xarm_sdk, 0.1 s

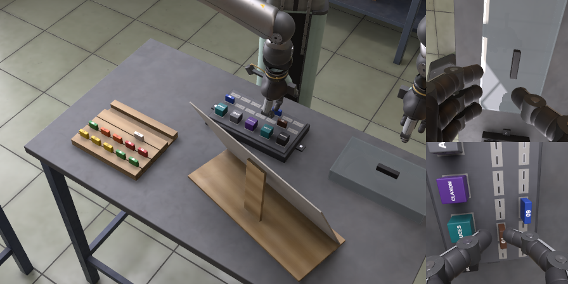R 450 -55 953, -7 3 -100, -89 46 8, 10, tips 0 -14 143, 23 85 141, 0 14 146, -23 86 141. L 588 279 1055, -6 3 -100, 89 -45 -7, 29, tips 0 24 145, 23 -23 147, 0 -23 147, -23 -23 147. Base. Camera 1553 -99 2075, -65 -8 -76, -11 99 -1
right.set_servo_cartesian([450.2, -55.0, 953.0, 175.5, -0.6, -117.2])
right.set_gripper_position(70)
right.move_thumb(0.0, -14.5, 143.2)
right.move_index(23.0, 85.5, 141.2)
right.move_middle(0.0, 13.6, 145.6)
right.move_ring(-23.0, 85.8, 141.1)
left.set_servo_cartesian([587.5, 279.2, 1055.1, -176.0, 0.0, 63.2])
left.set_gripper_position(199)
left.move_thumb(0.0, 24.2, 144.8)
left.move_index(23.0, -23.0, 146.9)
left.move_middle(0.0, -22.9, 146.9)
left.move_ring(-23.0, -22.9, 146.9)
base.move(0.0, 0.0, 0.0)

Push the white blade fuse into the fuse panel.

right.set_servo_cartesian([446.3, -100.0, 957.4, 175.4, -0.6, -117.2])
right.set_gripper_position(93)
right.move_thumb(0.0, -16.4, 145.0)
right.move_index(23.0, 100.5, 131.2)
right.move_middle(0.0, 15.0, 146.5)
right.move_ring(-23.0, 98.8, 132.1)
left.set_servo_cartesian([587.5, 278.6, 1055.1, -175.9, -0.1, 63.2])
left.set_gripper_position(201)
left.move_thumb(0.0, 24.6, 144.9)
left.move_index(23.0, -23.3, 147.0)
left.move_middle(0.0, -23.3, 147.0)
left.move_ring(-23.0, -23.3, 147.0)
base.move(0.0, 0.1, 0.0)
